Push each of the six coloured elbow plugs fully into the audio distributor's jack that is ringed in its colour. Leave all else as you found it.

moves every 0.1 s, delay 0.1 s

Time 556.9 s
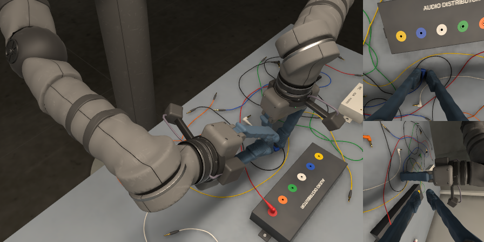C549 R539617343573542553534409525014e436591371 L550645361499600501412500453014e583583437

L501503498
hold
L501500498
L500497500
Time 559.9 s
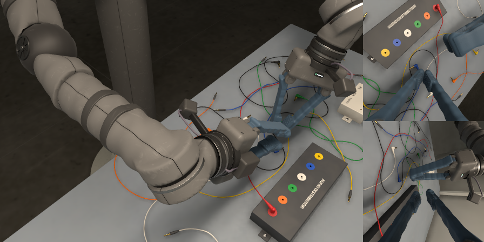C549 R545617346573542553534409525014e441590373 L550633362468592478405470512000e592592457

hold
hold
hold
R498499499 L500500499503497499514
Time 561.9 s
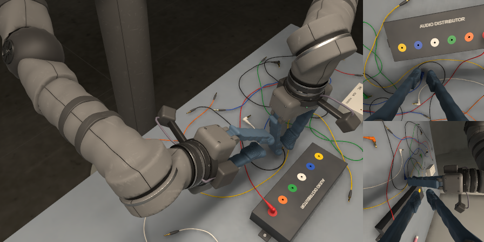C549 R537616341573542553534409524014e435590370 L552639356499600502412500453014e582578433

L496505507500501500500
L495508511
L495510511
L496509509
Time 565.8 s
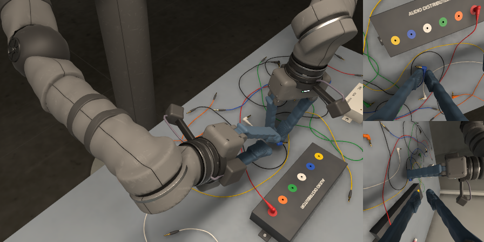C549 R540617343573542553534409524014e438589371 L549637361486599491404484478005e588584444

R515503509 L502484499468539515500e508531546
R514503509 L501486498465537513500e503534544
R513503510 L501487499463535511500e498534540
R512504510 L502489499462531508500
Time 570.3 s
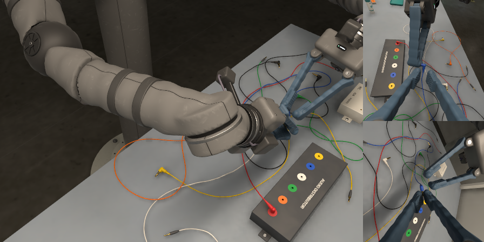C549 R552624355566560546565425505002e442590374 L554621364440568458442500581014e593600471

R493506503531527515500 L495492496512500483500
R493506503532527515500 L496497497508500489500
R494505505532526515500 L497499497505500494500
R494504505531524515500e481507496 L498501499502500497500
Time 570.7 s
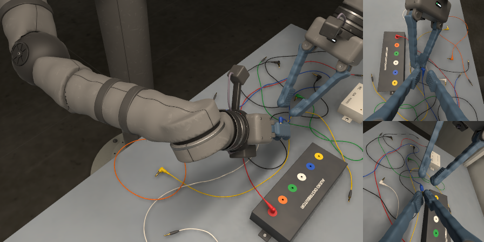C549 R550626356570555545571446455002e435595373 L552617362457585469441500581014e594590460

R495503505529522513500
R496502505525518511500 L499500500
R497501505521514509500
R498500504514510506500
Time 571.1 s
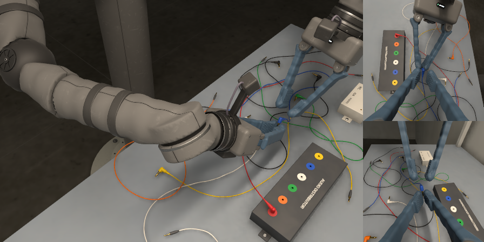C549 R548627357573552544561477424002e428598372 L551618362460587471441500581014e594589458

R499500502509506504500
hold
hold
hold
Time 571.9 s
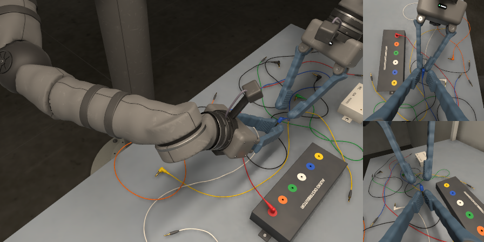C549 R548627359575550544553496415002e427598372 L551619361459586470440499580014e593590458

L495512496500499501500
L497508497
hold
L499502500500500500486
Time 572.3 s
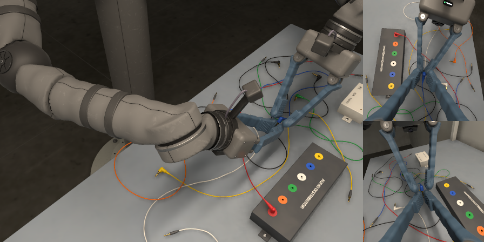C549 R548627359575550544553496415002e427598372 L549623360458585470438497578014e591593458

hold
hold
hold
hold
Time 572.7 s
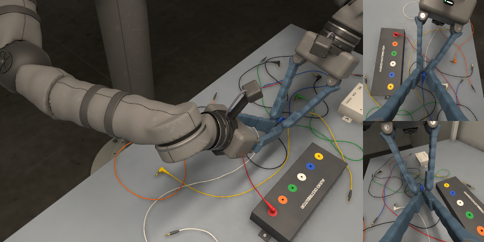C549 R548627358575550544552496415002e427599372 L549623360458585470438497579007e591593458

hold
R500500500500500500510
R500500500500500500503
hold
R496499498
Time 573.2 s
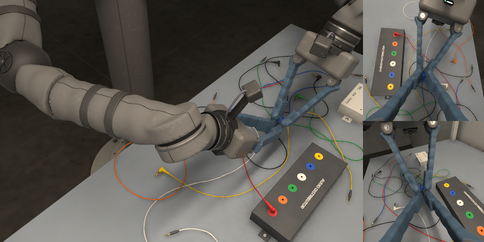C549 R548627358575550544553496415007e427599372 L549623360458585470438497578006e591593458

R492498496 L501499500
R487497493 L506498498501499500500
R483496493500501501506 L512498496502496500500
R476493496502503505500 L516499492508488500500
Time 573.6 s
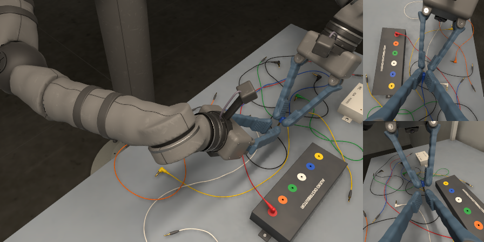C549 R545627357575550544552496415008e424599371 L550623360458585470438497578006e591593457

R471490502504506511500 L518501488515478499500
R473490511507512522500 L517502484520469498500
R480493519509518531500 L516503483522464497500
R487496524510524536500 L515504483522460496500
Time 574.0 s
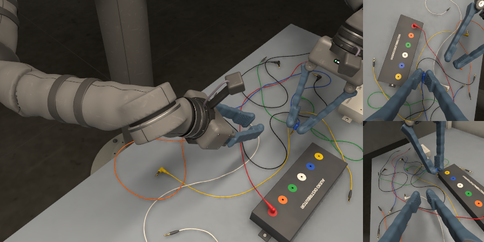C549 R535623359569561539542510410014e415595367 L556623355466591476418484555006e591587452

R491499524509528537500e513441482 L514504483521458495500
R494501524507531537500 L513505483519457494500
R496502524504533536500 L512505483517457492500
R497503524501535534500 L511506484514459491500
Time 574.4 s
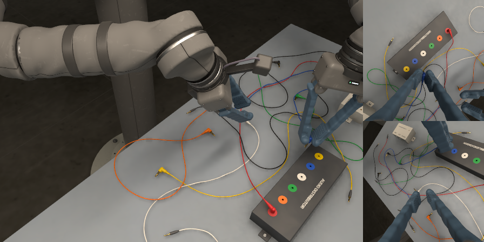C549 R532623368547585525499529404014e417575360 L561625349481597488402481501006e587578439

R498504523499536532500 L510505485512461491500
R499505522496536528500 L508505488509467491500
R500507521494534525500 L507505490506474493500
R500509518493528520500 L504504493504483494500
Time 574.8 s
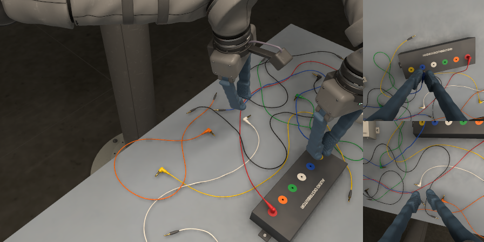C549 R532624375522597510453520414014e434555363 L564627344494600497409493459006e580571428

R500511514494522515500 L503504496502489497500
R500511508496514509500
R500509504498507505500
R500505502499503502500
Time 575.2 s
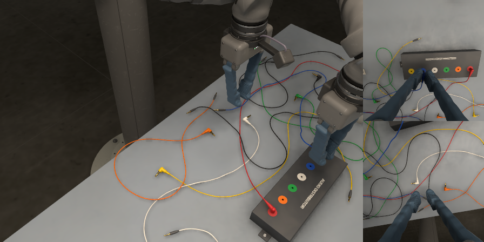C549 R531628381503600499427501431014e449546370 L566628342500600500417500444006e576569425

R500502501
hold
hold
L498503502
L497506504500499499500
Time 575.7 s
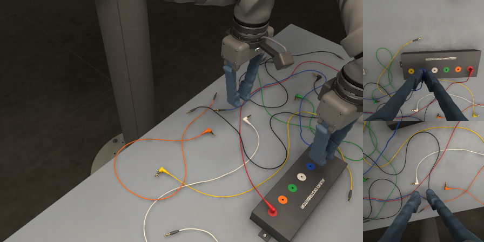C549 R531629381501600498426499433014e450546371 L566628342500600500417499444006e577569425

L496510506
L496512506500499500500
L497511505
L498508503
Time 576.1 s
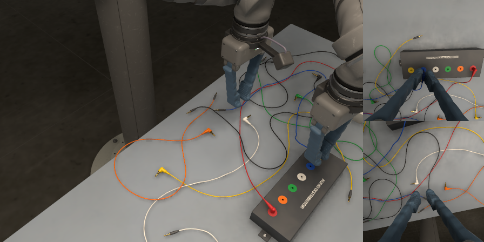C549 R531629381501600498426500433014e450546371 L565631343500600500418500443006e578571426

L499505501
L500505500
L500505500
L500505500
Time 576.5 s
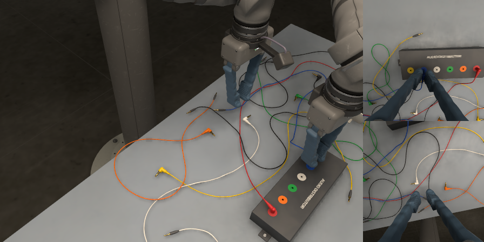C549 R531629381501600498426500433014e450546371 L564634345500600500418500443006e578572427

L500505500
L500505500
hold
hold
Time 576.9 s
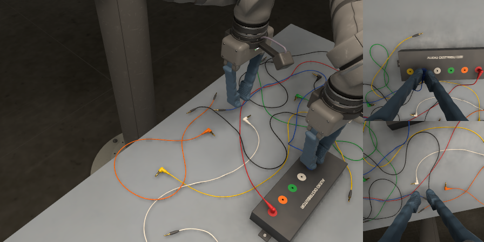C549 R531629381501600498426500433014e450546371 L564635345500600500418500443006e578573427

hold
L500504500
L500506500
L500509500
L500510500
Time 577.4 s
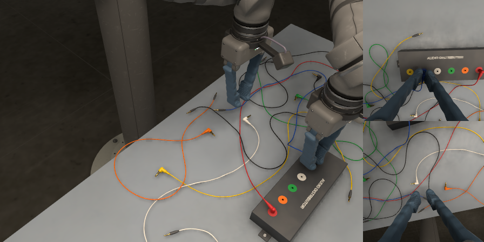C549 R531629381501600498426500433014e450546371 L564636345500600499418500443006e578573427

L500510501
L500511501
L500512501
L500512501
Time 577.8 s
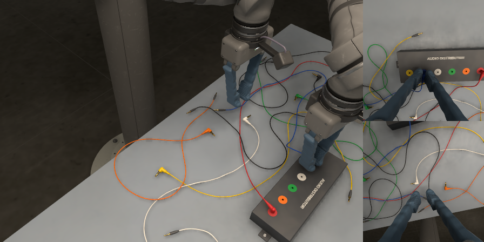C549 R531629381501600498426500433014e450546371 L564637345500600499418499443006e578574427

hold
L500509501
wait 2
L500505500
L500501500501500500510
L500500500501500500508
hold
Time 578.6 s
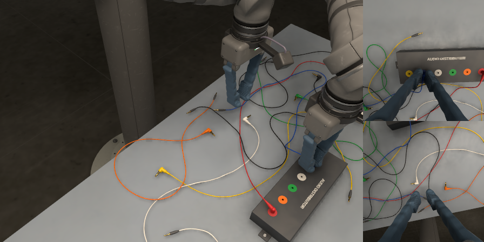C549 R531629381501600498426500433014e450546371 L564638345500600499418500443006e578575427

hold
hold
hold
L500499500
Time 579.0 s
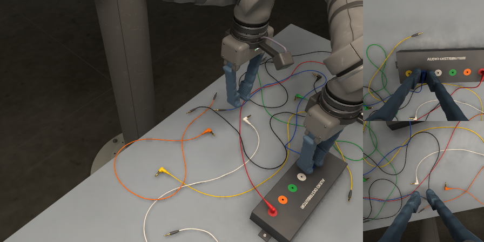C549 R531629381501600498426500433014e450546371 L564638345500600500418500443014e577575427

L500492500
L499483501
L495471507499501504500
R501500500 L489465514499503511500
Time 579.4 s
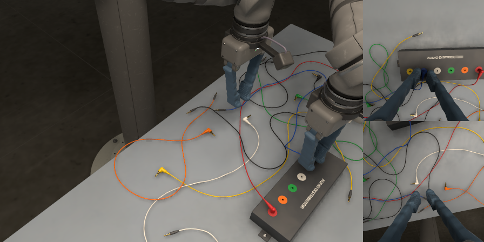C549 R531629381501600498426500433014e450546371 L564634345500600500418500443014e578573427

R505502498500501500500 L482469522497506524500
R509504497500502500500 L475478527495509536500e526517536
R516510494501504500500 L473491530493510542500
R520516492501505500500 L475499528492510542500
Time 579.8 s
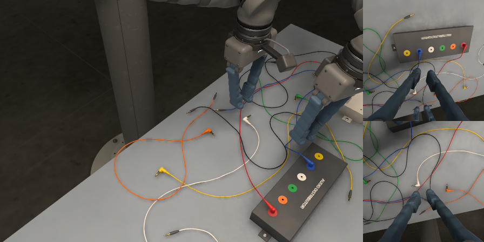C549 R534630380501600498425500434014e451547371 L556624353469595496418471450014e586573436

R519520493 L479506523493508536500
R514519494500503500500 L484510518494505528500
R508515497 L490511512496503517500
R504509498499501499500 L495509507498501509500
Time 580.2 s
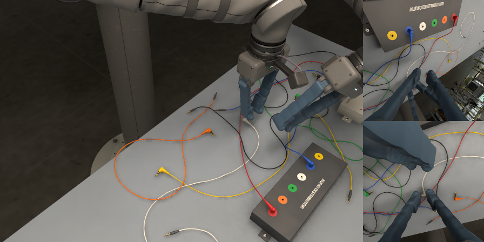C549 R540637378500600500422500438014e458553375 L549627361433574493434436461014e590585448

R501505499 L498505503
L499503501500500501500
hold
hold
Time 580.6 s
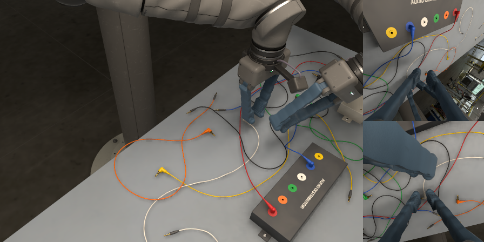C549 R540639377501600499421500438014e458555376 L548628362430571493436433462014e590588450

hold
R498505501500499500500
R496511503500497500500
R496512503
R498510502
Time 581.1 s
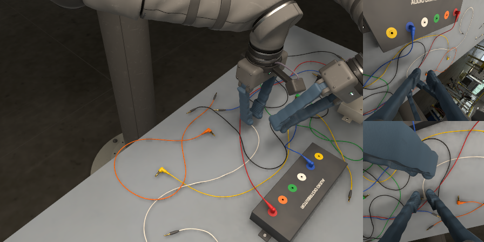C549 R539641378501600499423500437014e458556375 L548629362430571493436433462014e590588450

R499508501
R499508501
R500508500
R500507500
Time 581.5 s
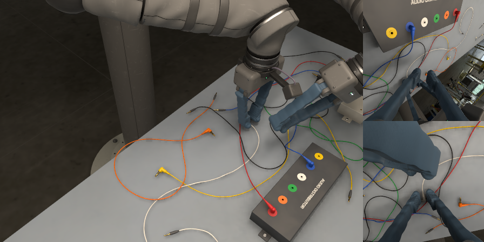C549 R539644378501600499423500436014e457558375 L548629362430571493436433462014e590588450

R499505501
R498504502
R497504502
R497503502
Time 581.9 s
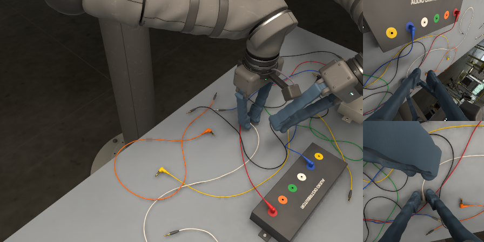C549 R539645379502600499423501436014e457559375 L548629362430571493436433462014e590588450

R498500502 L500500500
R499497501
R502497497
R505499493500500500495
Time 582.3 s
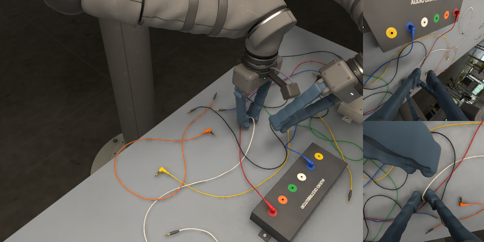C549 R539644379501600499423500436014e457558375 L548629362430571493436433462014e590588450

R505503494
R502505497
R501505499
R500504500
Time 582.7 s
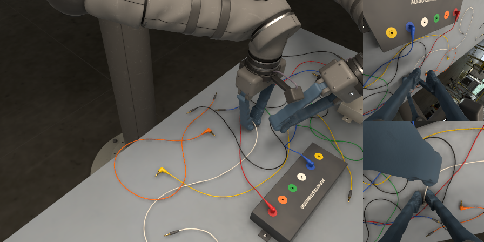C549 R540645377501600499423500436008e458559376 L548629362430571493436433462014e590588450

hold
R500502500
R500502500500500500492
hold
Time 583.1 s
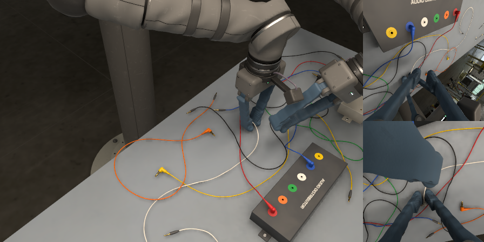C549 R540646377501600499423500436008e458560376 L548629362430571493436433462014e590588450

hold
hold
hold
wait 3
R500494500500499500500
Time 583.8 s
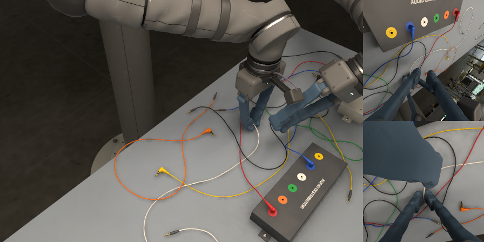C549 R540646377501600499423500436004e458560376 L548629362430571493436433462014e590588450

R500487500500496499500 L499500500
R500482498498485496500
R500482496497474492500 L498500499
R500484495495464489500 L497500499
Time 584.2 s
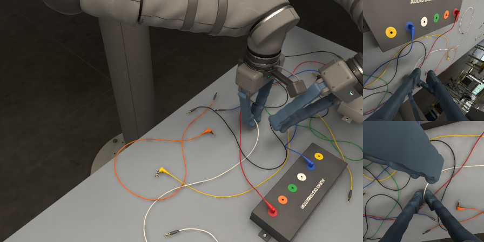C549 R540642377504600498431502428004e457558375 L548629362430571493436433462014e590588450

R500487495493458488500 L497500499
R500490496490455488500 L497500499
R500492496487455488500e469510485 L497500499
R500493495485455488500 L496500499
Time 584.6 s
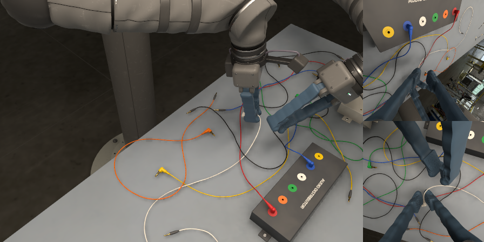C549 R540637375521598495477500403004e446560368 L547629362430571493436433462014e590588450

R501494495483456489500 L496500499
R500496495481457489500 L497500500
R501496496479457490500 L497501500
R500496496477458490500 L497501500
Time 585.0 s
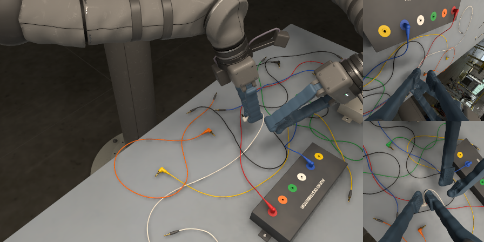C549 R540635374537593491524481405004e435565363 L546629361430571493436433462014e590588449

R500496496476459490500 L497501500
R500497496474461491500 L497501500
R500497496472462491500 L497501500
R500498496471465492500 L497501500
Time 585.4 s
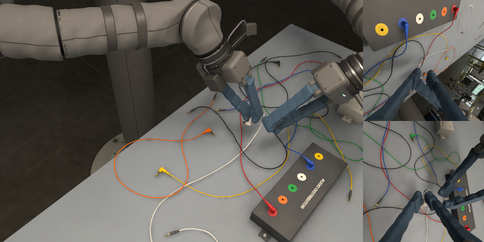C549 R540634372555583488565448445004e425570361 L545629361430571493436433462014e589589450

R500498496472468492500 L497501500
R500499497476474494500
R500499498480480495500 L499501501
R500499499486486497500
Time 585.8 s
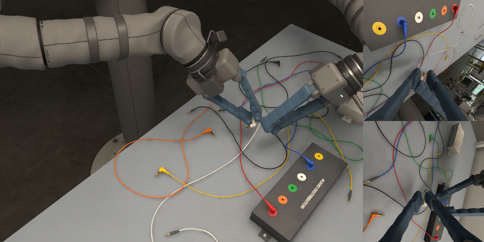C549 R540633371567573485572431493004e417573360 L544629361430571493436433462014e589589450

R500500499492492498500
R500500499496496499500 L499500500
hold
hold
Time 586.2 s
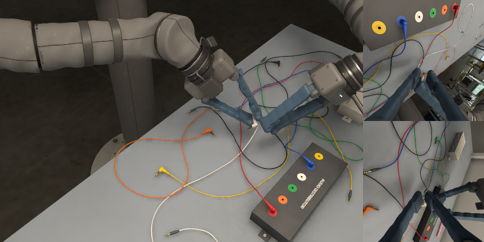C549 R540633370571569484571430507004e414574360 L543629362430571493436433462014e589589450

hold
L500500500498503499500
L499499499496507498500
L498498498493512497500
L496498498491515496500
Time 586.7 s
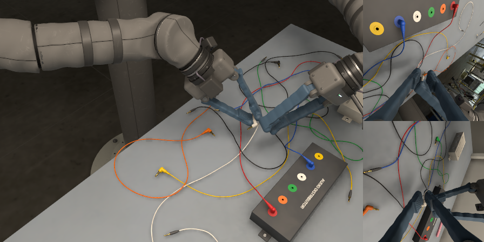C549 R540633370571569484571430508004e414574360 L543629362430571494434433466014e589589449

L496498498491516495500
L497498499492514496500
L498499499494510497500
L499500500497506498500
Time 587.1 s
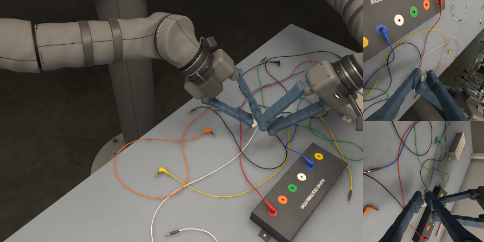C549 R540633370571569484571430508004e414574360 L542629361433574499426434487014e587588445

L497502501498503499500
L494505503
L492508505
L492510506
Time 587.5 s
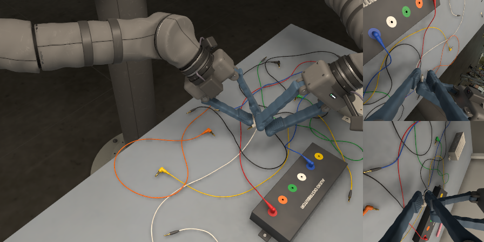C549 R540633370571569484571430508004e414574360 L541629361434575500425434493014e586589445

L493508505
L495506504
hold
hold
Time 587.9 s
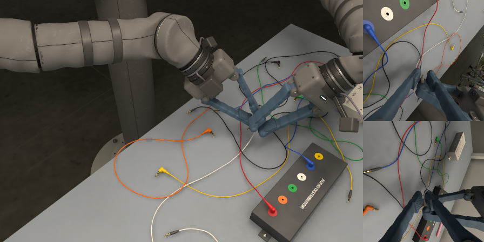C549 R540633370571569484571430508004e414574360 L538632363434575500425434493014e586591446

hold
L500500500501500500486
hold
L500500500500500500500
L500500500
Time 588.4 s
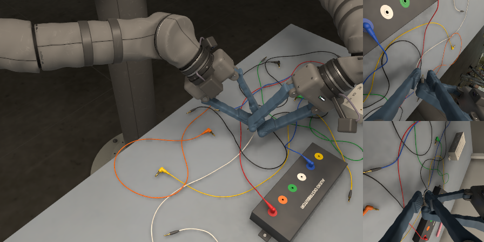C549 R540633370571569484571430507004e414574360 L538632363434575500425434493014e586591446

hold
R500500500
R500500500500500500510
R500500500500500500504
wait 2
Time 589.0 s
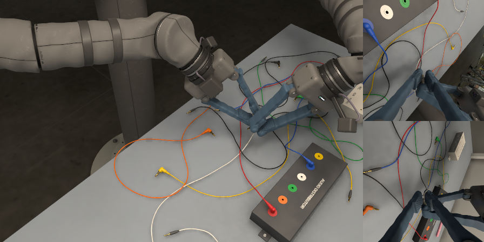C549 R540633370571569484571430508004e414574360 L538632363434575500425434493006e586591446

hold
hold
R500500501
R497498503
R494495505
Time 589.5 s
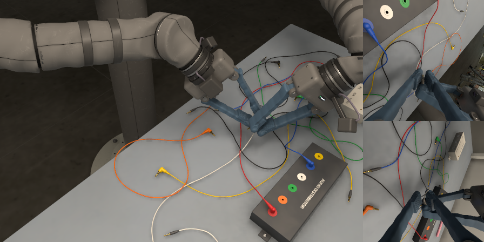C549 R540633370571569484571430508010e414574360 L538632363434575500425434493006e586591446

R491493507
R488494508500500500504
R478497508
R469500506
